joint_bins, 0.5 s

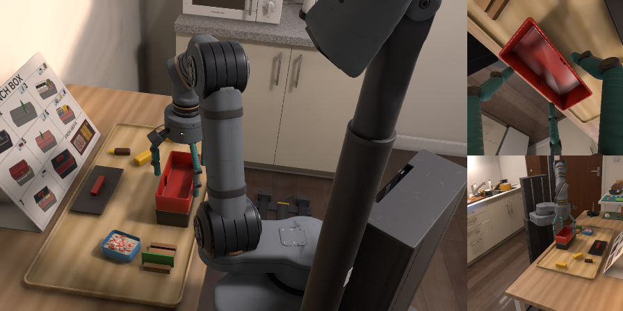R joints -44 74 14 112 -17 63 7, 445 -49 909, 0 0 -100, 81 58 0, 127. Torso joints 666. Base. Camera -215 601 1672, 50 -63 -59, -75 -66 7

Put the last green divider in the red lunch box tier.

133 122 119 119 121 150 124 254 128 128 128 128
